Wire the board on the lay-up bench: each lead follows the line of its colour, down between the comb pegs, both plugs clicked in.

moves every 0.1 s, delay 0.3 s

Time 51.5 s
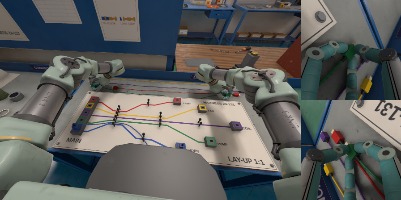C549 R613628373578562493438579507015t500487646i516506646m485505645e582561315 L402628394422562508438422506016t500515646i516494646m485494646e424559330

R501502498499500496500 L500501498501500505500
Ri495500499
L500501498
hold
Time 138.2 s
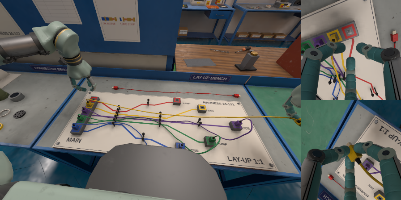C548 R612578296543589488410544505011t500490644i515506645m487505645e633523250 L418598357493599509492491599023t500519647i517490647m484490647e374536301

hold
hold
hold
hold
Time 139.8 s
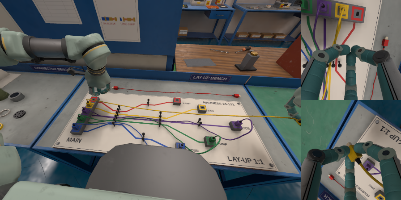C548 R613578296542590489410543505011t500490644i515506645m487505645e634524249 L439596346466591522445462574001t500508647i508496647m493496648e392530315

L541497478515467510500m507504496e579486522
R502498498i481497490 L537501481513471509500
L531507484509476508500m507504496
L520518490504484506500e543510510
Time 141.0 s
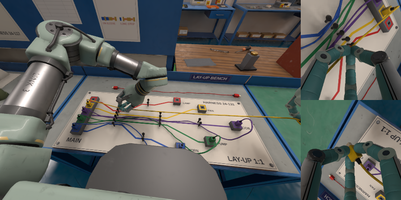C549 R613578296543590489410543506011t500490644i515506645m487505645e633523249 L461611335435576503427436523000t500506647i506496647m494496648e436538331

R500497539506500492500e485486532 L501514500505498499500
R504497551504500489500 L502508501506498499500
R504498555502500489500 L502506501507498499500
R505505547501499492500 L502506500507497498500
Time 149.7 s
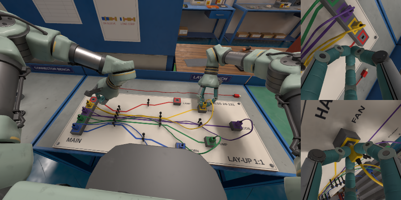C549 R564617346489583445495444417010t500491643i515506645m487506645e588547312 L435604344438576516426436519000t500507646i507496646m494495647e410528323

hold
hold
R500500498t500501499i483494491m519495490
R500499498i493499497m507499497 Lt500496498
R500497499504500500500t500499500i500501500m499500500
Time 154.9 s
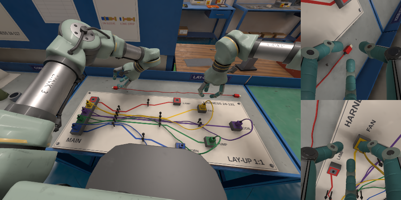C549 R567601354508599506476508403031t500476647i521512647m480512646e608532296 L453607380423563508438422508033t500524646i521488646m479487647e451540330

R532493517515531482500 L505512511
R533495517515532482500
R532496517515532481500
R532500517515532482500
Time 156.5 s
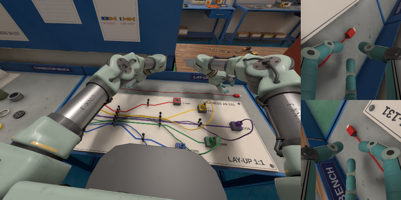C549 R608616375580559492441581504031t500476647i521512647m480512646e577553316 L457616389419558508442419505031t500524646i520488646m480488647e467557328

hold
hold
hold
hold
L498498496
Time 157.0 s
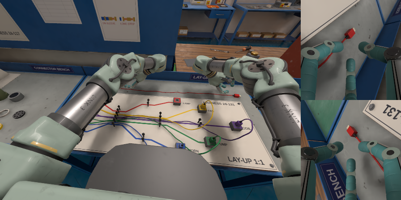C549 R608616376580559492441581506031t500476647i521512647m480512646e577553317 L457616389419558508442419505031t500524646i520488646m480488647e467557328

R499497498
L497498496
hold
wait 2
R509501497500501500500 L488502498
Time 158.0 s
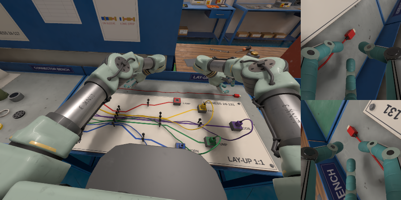C549 R610616375580559491441581506031t500476647i521512647m480512646e577554316 L454616388419558508442419505031t500524646i520488646m480488647e464556329

R533514491 L466515500
R521514494500502499500 L478515500
R512514495 L487515499500500500500
R505512497 L494513499
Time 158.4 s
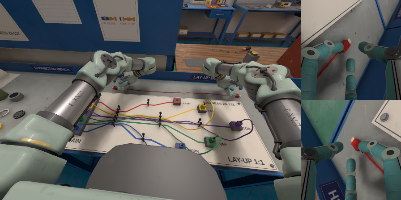C549 R623621373579559486442581509031t500476647i521512647m480512646e582559315 L442621389420559507441419506031t500524646i520488646m480488647e453556331

R501510497 L497510498
hold
L499501498
hold
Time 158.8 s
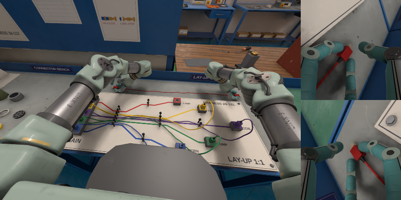C549 R627626372580558486442581510031t500476647i521512647m480512646e581564314 L439626390419559507441419506031t500524646i520488646m480488647e452560331

hold
hold
Rm499500500 Lm499500500
hold
L500499498
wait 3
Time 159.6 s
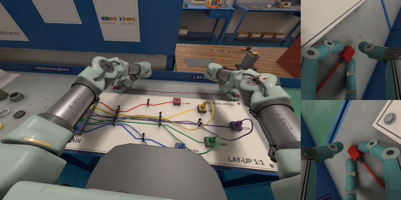C549 R627627372580558486442581510031t500476647i521511647m480511646e581565315 L439627390420559507441419506031t500524646i520488646m480489647e452560331

R498499498t500504500i496498500m503499500 L499500499t500496500i497502500m504502500
R498501498501501500500t500505500i495498500m504498500 L499502499t500495500i496502500m505502500
R498502497t500505500i495498500 Lt500495500
R498502497t500505500i495497500m504498501 L499502498t500495500i496502500m505502500
Rt500505500i495498500m504499501 Lt500495500i496501500m505502500
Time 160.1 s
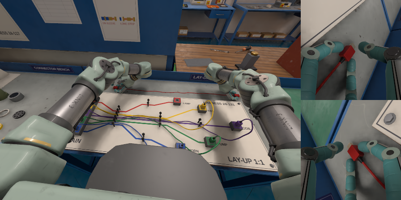C549 R627627372580558486442581510028t500478647i519511647m481511646e580565315 L439627390419559507441419506028t500522646i519489646m481490647e453561331

Rt500505500i497500500m502501500 L499501498t500495500i500499500m501499500
Rt500505500i499502500m500502500 Lt500495500i501498500m500498500
Rt500505500 Lt500495500
Rt500505500 Lt500495500
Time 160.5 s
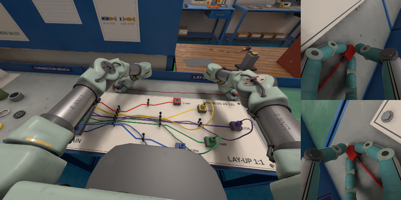C549 R626628373580559486442581511017t500485647i515507647m484507647e580566315 L439628390420559507441419506017t500515647i516493646m485493647e453562331

Rt500505500 Lt500495500
Rt500503498i494498497m506499498 Lt500498498i496500499m505501498
Rt500507495i487494493m512495494 Lt500493496i490504496m511505495
Rt500511493i482491490m518491491 Lt500489493i484507492m517508491
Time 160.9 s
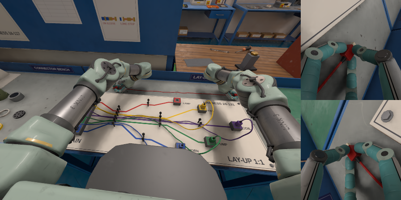C549 R627628373580559486442581511014t500490648i515507647m483508647e579566315 L439628390419559508441419506014t500510647i517492646m485493646e453562331

Rt500512493m517492491 Li484507492
R498492495 L500495496
R497480491t500511494i483493491m517494491 L500485492
R496462487 L500472488
R496445482t500509495i482493490m517493491 L499459483m516507491
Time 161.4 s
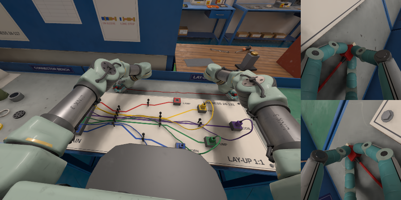C549 R627628373580558486442581511010t500491646i514505646m485506646e580566315 L439628390419559507442419506011t500509646i515494645m487494646e453562331

R495435479 L499452480
R494431477 L499449479
R493433477500500501500 L498451480499501499500
R492438478500500502500 L496456481496503497500
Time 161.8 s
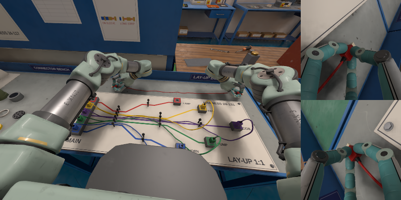C549 R625616369580559486442581511010t500493645i514506646m485507646e589550311 L439619386419559508442419506010t500507645i515493645m487494646e447549331

R490445478500500503500 L493464482492507493500
R486453477500500503500 L490472483488511490500
R484460476500500504500 L487479485484515487500t500492496i484506492m517506491e457478491
R482467476500499505500 L485486486481519484500
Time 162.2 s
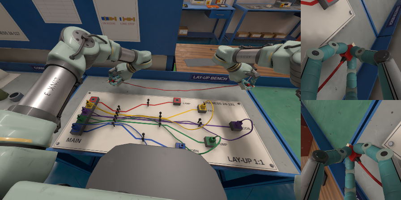C549 R623595362579560487441580511010t500493645i514506646m485507646e595532305 L439604381421560508440420509010t500507645i515493645m487494646e440534330

R481471476500499507500 L483491487479521482500
R481474475501499507500t500508496i481493490m518493490 L482493487478523481500
R480475475501499507500 L482494488477523481500
R480475475501499507500 L482494488477523481500
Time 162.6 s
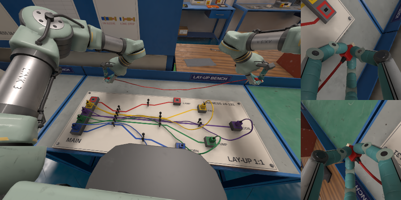C549 R618583355576564487437577510010t500493645i514506646m485507646e599521299 L436598376432573509433434533010t500507645i515493645m487494646e424527326

R479475476501498507500 L482494488477523481500t500493496i483506491
R479475476501498507500 L482494488478523481500
R478475476500499507500 L482495489478523481500
R476476476500499507500 L482497489477523481500
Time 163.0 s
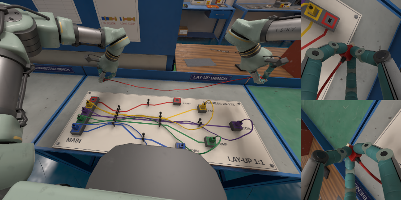C549 R612575347571570490431572510010t500493645i514506646m485507646e602513292 L431597372451587503434461565010t500507645i515493645m487494646e409525322

R474477477500499507500 L482501489477523481500
R473479478501499506500 L483505489477523481500
R472480480501499506500t500507496i480494489m519494490 L483510489477523481500
R471482481501499506500 L484513489478523481500t500494497m518506491
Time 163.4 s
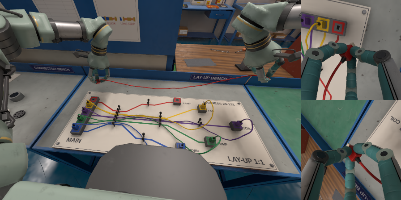C549 R603567339565576492425565509010t500493645i514506646m485507646e604507286 L425596368473595488452498588010t500507645i515493645m487494646e401526318

R470483482500499506500 L483516489478524481500
R469484481500499506500i481494490 L484517489478524481500e511527513
R470485483500499505500 L485520490479522483500i482506491m518505490
R473487486501499504500 L488523491483518486500
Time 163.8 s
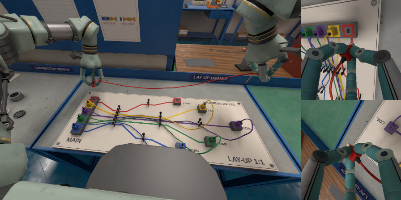C549 R595561334560580493421561509009t500493645i513506646m485507646e604503283 L420599365486595470475526593010t500507645i515493645m487494646e400530319

R478491491 L492524493488512490500
R484495495 L496523496
R491497497500500501500 L499517497i482505490
hold
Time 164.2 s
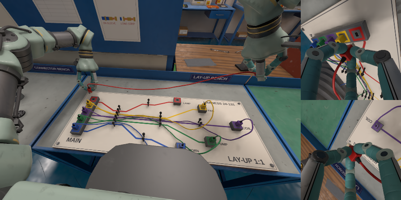C549 R585557329556583494418556508010t500493645i513506646m485507646e602500282 L416606362494587452503548587010t500507645i515493645m487494646e404539323

R499499499 L501503498m519505490
Li483505491m518505490
Rt500506497i480495489m519495490
R500499499 Lt500495497i482505491
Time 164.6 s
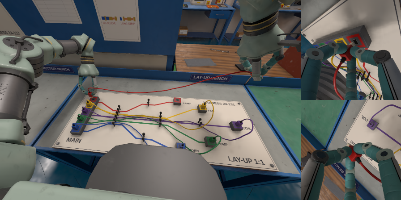C549 R582556328555583495417556508010t500493645i513506646m485507646e601500283 L415612361495586449508552585010t500507645i515493645m487494646e405542324

hold
Lm519505490
R501499499
R501500499 L501498498m519504490
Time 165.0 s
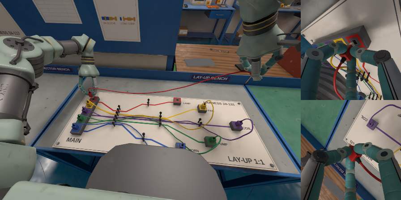C549 R582556328555583495417555508010t500493645i513507646m485507646e601500283 L415612361495586449508551585010t500507645i515493645m487494646e405542324

Rt500505498 Lt500495498
hold
hold
Rt500505497
hold
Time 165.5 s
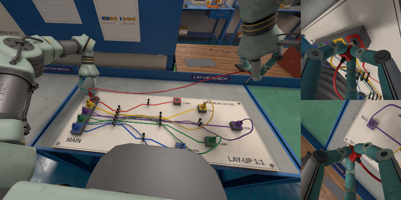C549 R582557328555583495417555508010t500493645i513507646m485507646e601500283 L415612361495586449508551585010t500507645i515493645m487493646e405542324

hold
Rm520495489 Lt500496498
hold
hold
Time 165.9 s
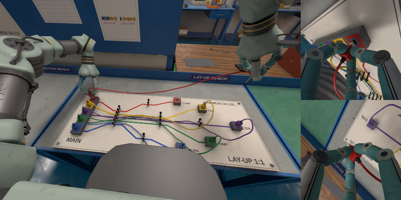C549 R582557328555583495417555508010t500493645i513507646m485507646e601500283 L415612361495586449508551585010t500507645i515493645m487493646e405542324

Rt500504498
Rt500506497i477493487m523493487 Lt500494497i479507488m522506487
R499499499t500508496i475492485m525492485 L500500499500500499500t500492495i477508486m524507485
R496499499i474492484 L500502499500500498500
R493499499 L500504498t500492496i476508486
R490498500 L501505497m524507485
R489498500 L501505496
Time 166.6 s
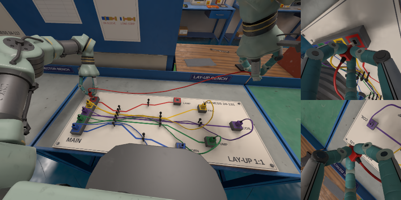C549 R582557328555583495417555508009t500494645i513507646m485507646e600500283 L415612361495586449508551585009t500507645i515493645m487493646e405543324

R489498500 L502505495t500493496
R491499500 L501505496
R493499500 L501506497
R496499499 L500506498
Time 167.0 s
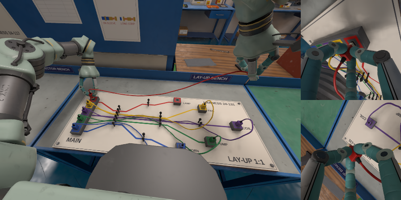C549 R579557329555583495417555508009t500494645i513507646m485507646e598500285 L415614361497586449509551585009t500506645i515493645m487493646e405544324

Rm526492484 L500507498i477508486
L500506498t500494497
Li477508486
L500502498
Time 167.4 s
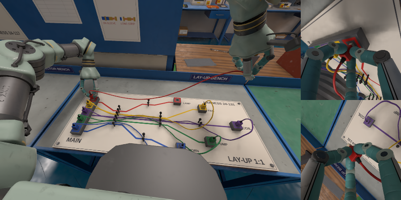C549 R576557329555583495417556508009t500494645i513507646m485507646e597499286 L416616361497586449509551585009t500506644i515492645m487493646e404545324

L500500498
Rt500507496
Rt500507497
Lt500495497m524507485
hold
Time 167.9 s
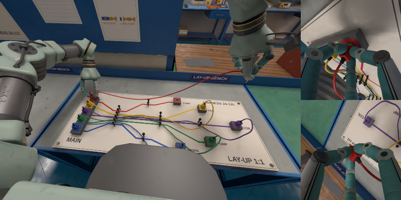C549 R576557329555583495417555508009t500494645i513507646m485507646e597500286 L416616361497586449509551585009t500506644i515492645m487493645e405545324

hold
Rt500506496 Lt500495498
R500499499
Lt500496498i479509488m521509487
Rt500506497 L500500498t500498499i490503495m511503495
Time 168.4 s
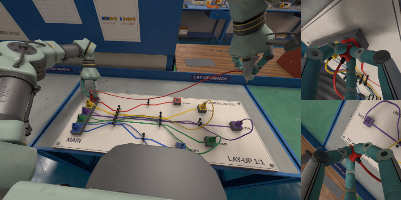C549 R576557329555583495417555508009t500494645i513507646m485507646e597499286 L416616361497586449509551585009t500506644i515492645m487493645e405545324

L500499499t500500499i500499500m500499500
L500498500503501500500t500502500i501499500m499499500
Ri474493484 L500497499506501500500t500503500i502499500m498498500
L500494498512500499500t500504500i503498500m497498500
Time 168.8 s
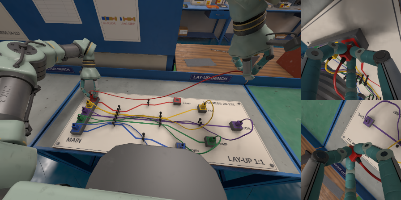C549 R576557329555583495417555508009t500493645i513507646m485507646e597499286 L416616361497586449509551585010t500507645i515492645m487493646e405545324

L500490496518500499500t500504500
L499488493523500498500t500504500
L499487491527500498500t500507501i500500501m500499500
Rt500505497 L499488489527500498500t500507501i498501500
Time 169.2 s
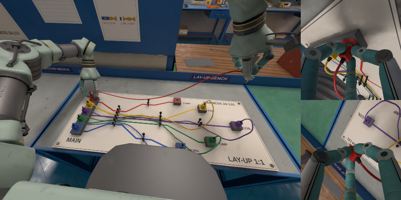C549 R576557329555583495417555508009t500493645i513507646m485507646e597499286 L415616361497589455509545589017t500510645i518490645m483491646e397542320

L500489489525500498500t500505501i498501500
L501491490520500498500i498500500
L501493493515500498500
L501496495
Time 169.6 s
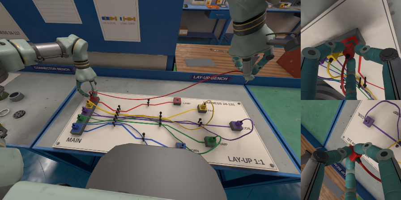C549 R576557329555583495417555508009t500493645i513507646m485507646e597499286 L415613360498599483510517598023t500518645i519490646m482490646e381540308

Rt500505498 L501497497504500499500t500501501i500500501
hold
hold
Lt500501500
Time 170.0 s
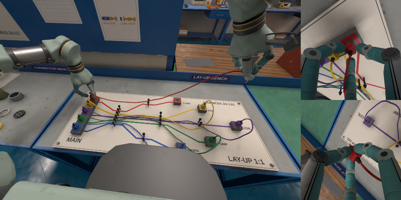C549 R576557329555583495417556508009t500493645i513507646m485507646e597500286 L415611358500600499510501599023t500519646i517490646m483490646e374540302

Ri473493483 Lm500500501
hold
hold
hold
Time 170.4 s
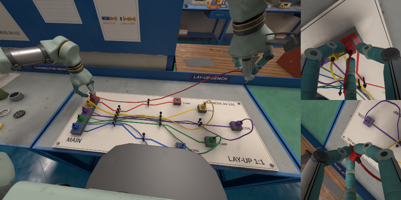C549 R576557329555583495417556508009t500493645i513507646m485507646e597500286 L415611358500600500510500599024t500520647i517490647m483490646e374540301

hold
Lt500498500i498501500m502502500
L501498498500499501500t500495500i495503500m505503500
hold
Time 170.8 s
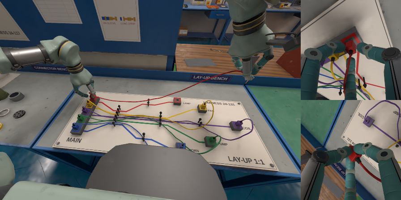C549 R576557329555583495417556508009t500493645i513507646m485507646e597499286 L415611358500600500510500599025t500521647i517490647m483490647e374540301

Lt500495500i495503500m506503499
L501498499t500495500i495503500m505503499
Lt500495500
Rm527493483 L500500501t500498499i496502498m503502498
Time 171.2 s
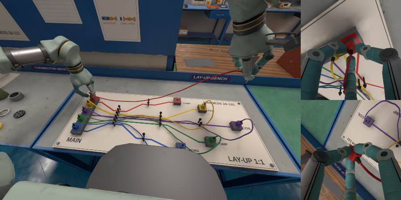C549 R576557329555583495417556508009t500493645i513507646m485507646e597499286 L415611358500600500510500600016t500516647i513492647m486492647e374540301

L499503502t500494497i490505495m510505495
L499505502t500490495i485508491m516509491
L499508501t500488494i482510489m519510489
L499510501
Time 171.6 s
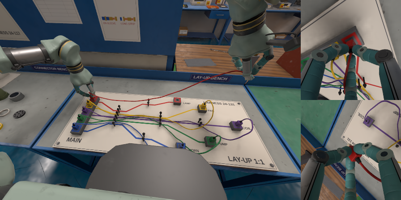C548 R576557329555583495417555508009t500493645i513507646m485507646e597500286 L415611358500600500510500600009t500511646i511494647m488494647e375540302

L499513501
L499515501
L499514501
hold
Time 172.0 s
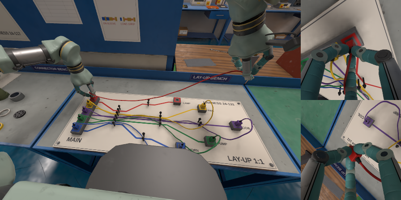C548 R576557330555583495417555508009t500493645i513507646m485507646e597500287 L415611359500600500509500600007t500509645i511494647m488494647e375541303

L499513501
hold
hold
R499499501
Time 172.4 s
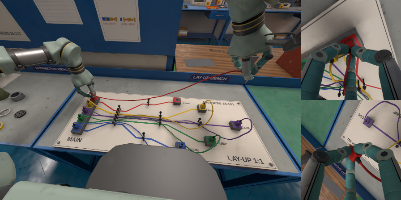C548 R576557330555583495417555508009t500493645i513507646m485507646e596500288 L415612360500600500509500600008t500509645i512494647m489493647e375541304

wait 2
R503505500 L499507499
R507511500t500504498i474494485m525493485 L499502498t500494496i485508491m515509491
R512520500i475494486m524494486 L499499499t500502499i495503496m505503496
R516524499i476495486m523494487 L500496502t500509501i503498499m497498499
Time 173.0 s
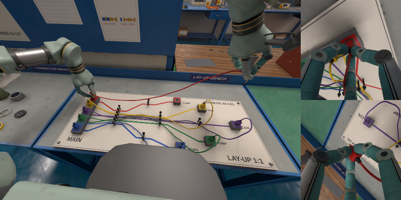C548 R577557330555583495417555508009t500493645i513507646m485507646e597500288 L415612360500600499509501600008t500509645i512494647m489493647e375541304

R518527497500501500500i477495487m522494487 L502488512502499500500t500510502i505497500m495497500
R519528496t500503498m522495488 L505478521503497501500i506497501m494497501
R520529496 L511464524506489504500t500503501i504498501
R520528496 L516455521509481506500i501499500m499499500
